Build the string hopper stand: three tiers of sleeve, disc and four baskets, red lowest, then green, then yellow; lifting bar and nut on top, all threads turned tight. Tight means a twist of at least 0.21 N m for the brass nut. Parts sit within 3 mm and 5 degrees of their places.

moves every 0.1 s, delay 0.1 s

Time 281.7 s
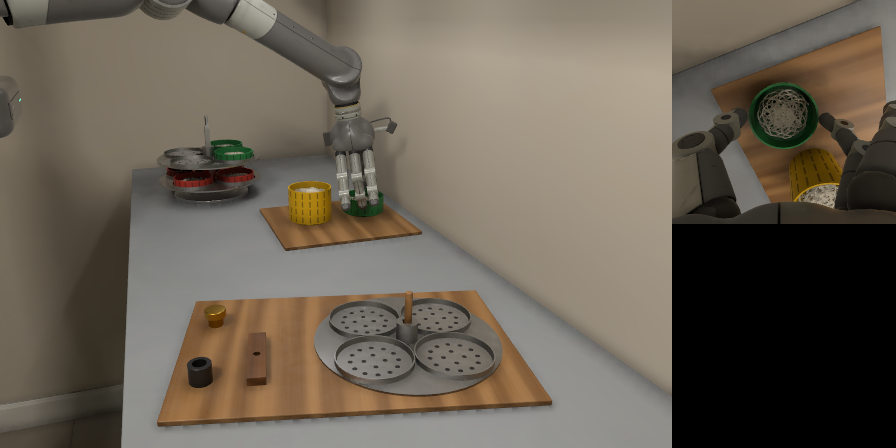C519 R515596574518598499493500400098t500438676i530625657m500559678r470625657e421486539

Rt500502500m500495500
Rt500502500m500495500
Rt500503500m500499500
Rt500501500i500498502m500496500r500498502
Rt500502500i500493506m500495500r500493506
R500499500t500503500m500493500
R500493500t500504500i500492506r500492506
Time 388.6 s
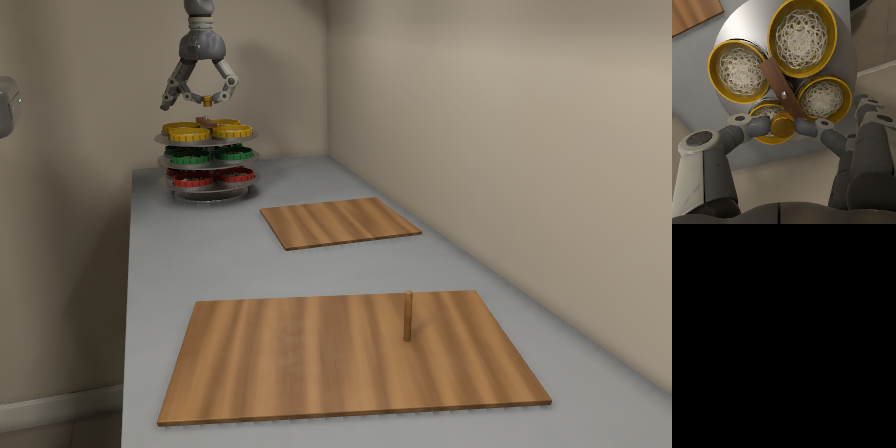C519 R418550625500600500400500507026t500473658i530599675m500522660r470606671e407447533

hold
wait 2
R500503493
R499506487
R499507486
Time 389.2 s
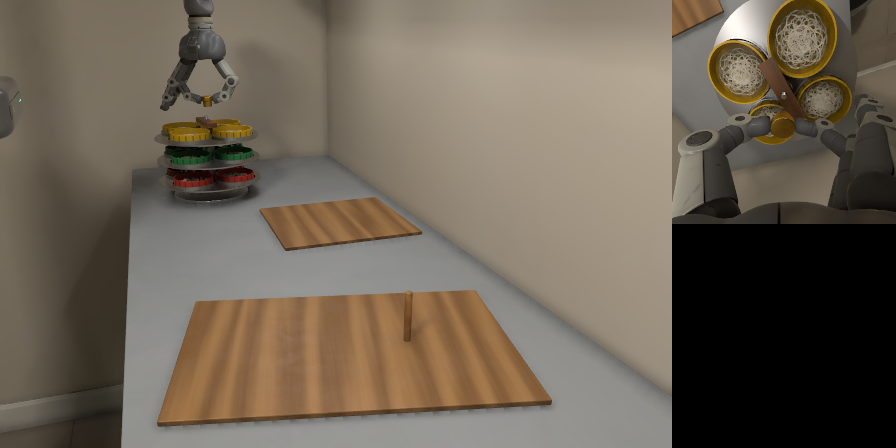C519 R418551624500600500400500507026t500473658i530599675m500522660r470606671e408446532

R499507488
R500508493
R500508497
R500507499
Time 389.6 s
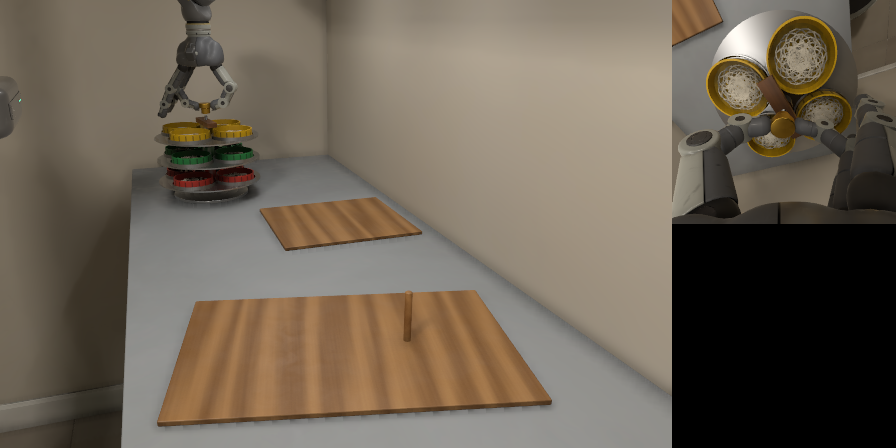C519 R418554619500600500400500507026t500473658i530599675m500522660r470606671e409445529

R499506500
R500504499
hold
R500500499
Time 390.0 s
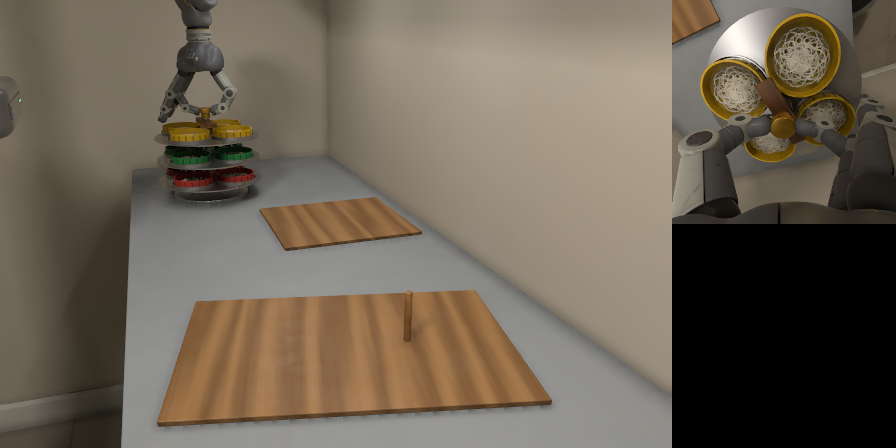C519 R417557619500600500400500507026t500473657i530599675m500522660r470606671e409446530

hold
R500500499500502500500
R500500499500513501500
R500500500500526501500
R500501500500540500500e483487509
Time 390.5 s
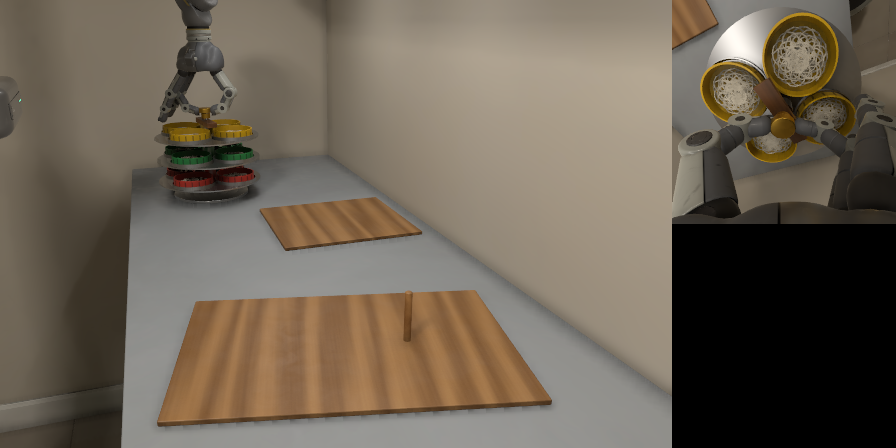C519 R417557619500600500401500516026t500473657i530599675m500522660r470606671e409446530

R500501499500550500500e467477517
R500500500500553500500m500488495e465478518
R500500500500552500500
R500500499500552500500
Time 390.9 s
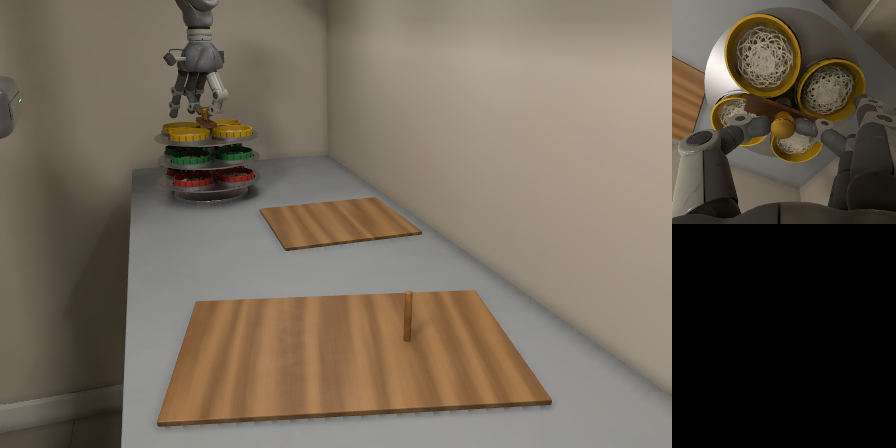C519 R418557619499600500435500576025t500473657i530599675m500522660r470606671e398439536

R500500499500552500500
R500500499500552500500
R500500499500551500500
R500500499500552500500
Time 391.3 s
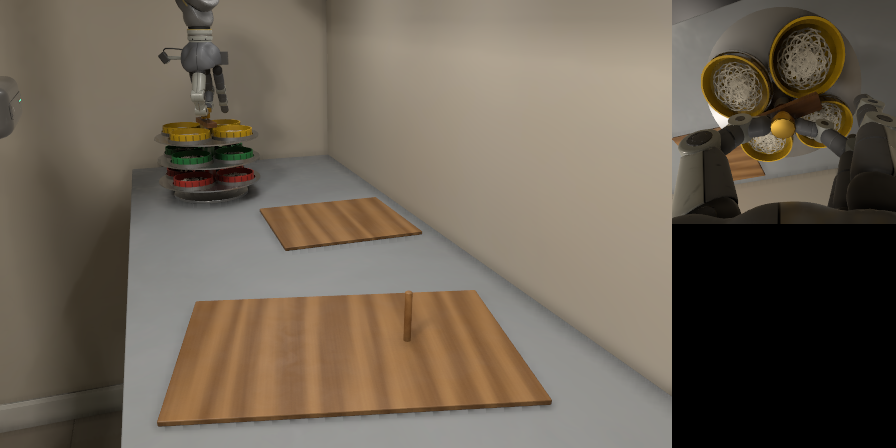C519 R418557619500600500509500600026t500473657i530599675m500522660r470606671e392436539

R500500499500553500500
R500500499500554500500
R500500499500554500500
R500500499500554500500
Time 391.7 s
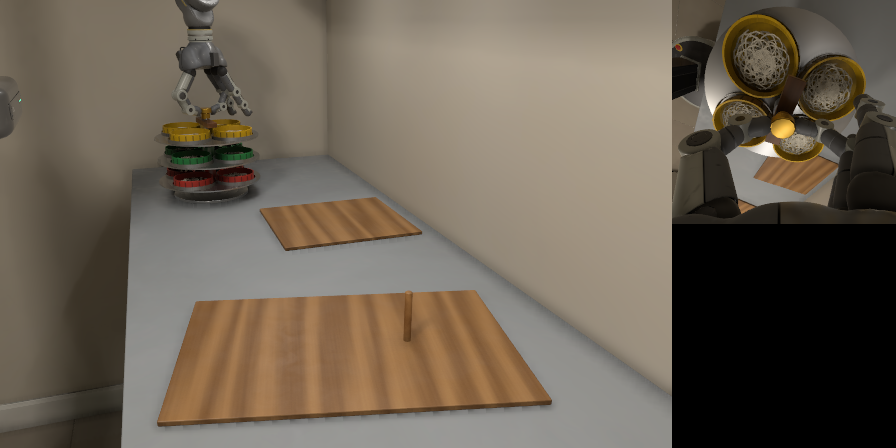C519 R418557619500600500579500562026t500473657i530599675m500522660r470606671e386434542

R499500499500554500500
R499500499500554500500
R499500499500554500500
R499500500499554500500
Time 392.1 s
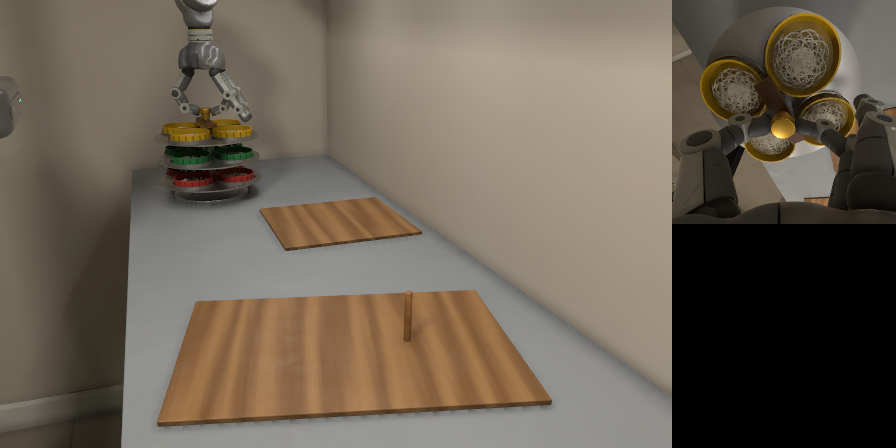C519 R418557619500600500599500483026t500473657i530599675m500522660r470606671e379433546

R499500500499554500500
R500500500500554499500
R500500500500554499500
R499500500500553500500
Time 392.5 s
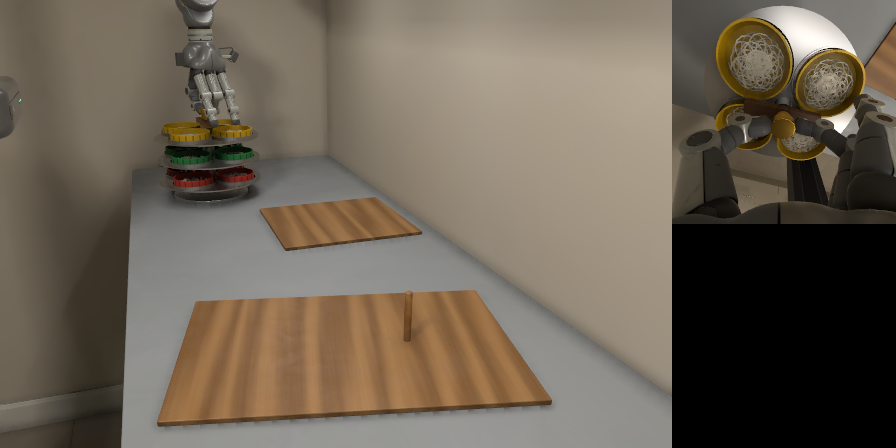C519 R418557619500600500553500415026t500473657i530599675m500522660r470606671e372433551

R500500500500553500500e487502507
R500500500500547500500
R500500500500536500500
R500499500500521499500
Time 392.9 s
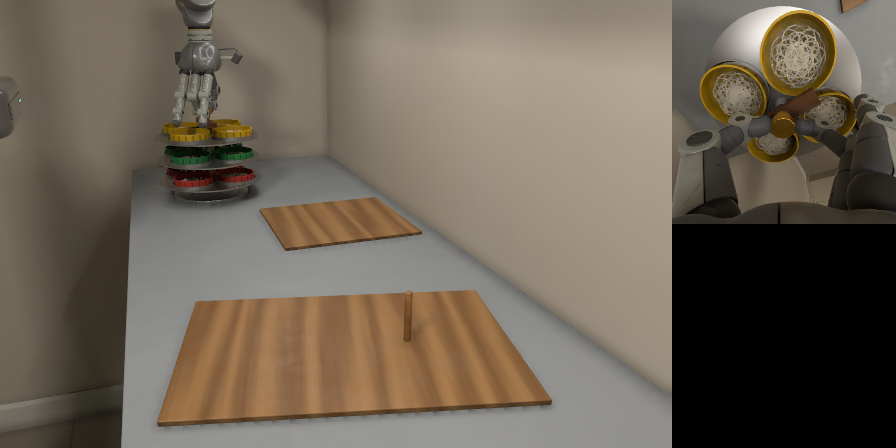C519 R418557618500600500477500403026t500473657i530599675m500522660r470606671e366434554

R500499500500508499500
hold
hold
Rt500504498m500492496r500501499
